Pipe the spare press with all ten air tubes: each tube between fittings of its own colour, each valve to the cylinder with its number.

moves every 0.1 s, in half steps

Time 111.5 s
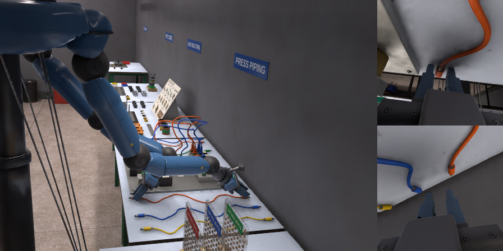C517 R573678596574562527487474596024e460622547 L453688592445583493513500401024e414606602

hold
L498500500500500500476
hold
hold
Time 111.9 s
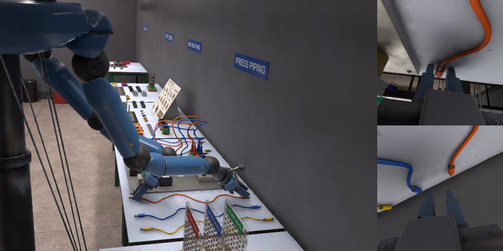C517 R573678596574562527488474596024e460622547 L453688592445583493513500401021e413606602

hold
hold
hold
L502498500
R500500500498500500500 L514486503
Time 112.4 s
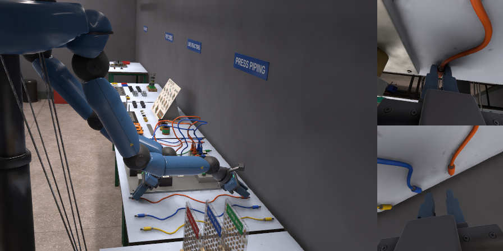C517 R573678596574562527487474596024e460622547 L453688592445583493513500401012e414606602

R500502506494500500500 L524472503496500500500
R499508528480500497500 L524476503480500495500
R496512546468500497500 L514490503466500493500
R494508546468500495500 L502498504466500495500
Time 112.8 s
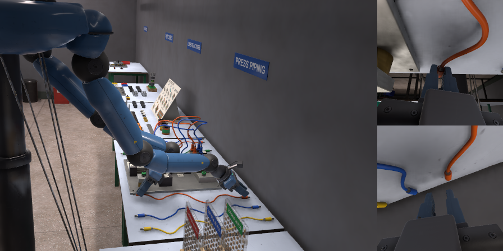C517 R573680602574564518487488598024e463620552 L458684592447583482512486402012e415604606

R493504532474500495500 L494498504474500499500
R493500516486500497500 L494498502486500499500
hold
hold
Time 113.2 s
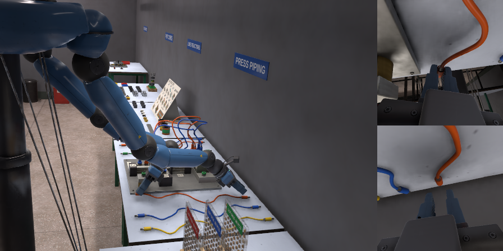C517 R572680606576564510487500599024e465617557 L457684593447580471512474404012e414605609

hold
hold
R510522504500502500500
R520540509
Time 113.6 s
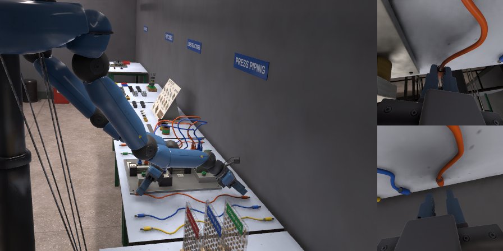C517 R573682606576564509488500599024e466616558 L457684592447580472512474404012e414605608

R516534507
R508518502
R502510500
R500504500 L498498498
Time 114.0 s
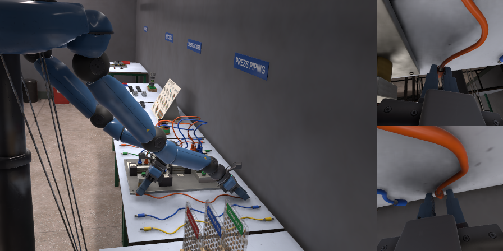C517 R575688607576564509488500599024e473610563 L457684593447580472512474404012e414605609

hold
R500500500
hold
hold
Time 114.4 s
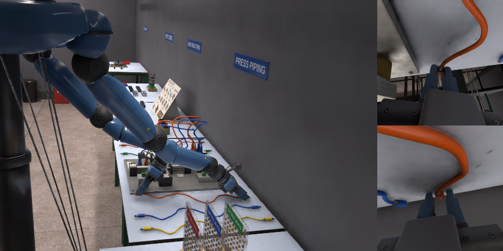C517 R575688607576564509488500599024e474609563 L457684592447580472512474404012e414606608

hold
R500500500500500500476
hold
hold
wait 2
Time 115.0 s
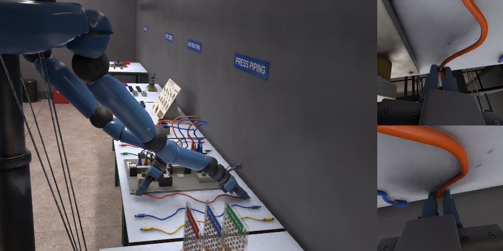C517 R575688607576564509488500599013e474609563 L457684592447580472512474404012e414606608

hold
R500498500502500500500 L502500500
R494480502508506502500 L508498502498500494500
R488460503516514507500 L518494505499500486500
